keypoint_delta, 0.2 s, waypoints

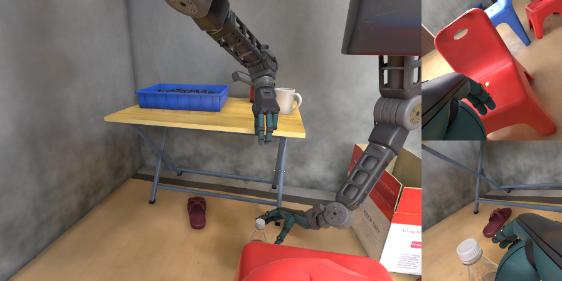R 191 563 662, -77 59 -23, -29 -1 96, 96, tips 15 -12 123, 22 105 124, 4 106 125, -12 107 122. L 148 236 687, 1 100 0, -4 0 100, 70, tips 15 -4 124, 24 -89 125, 6 -89 125, -10 -40 66. Base. Camera 740, 0 34 94, 100 0 0

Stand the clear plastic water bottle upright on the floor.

R516451505498500500498500500t500500500i500500500m500500500r500500500 L500500500501500496500500505t500500500i500500500m500500500r500500500 B500500500
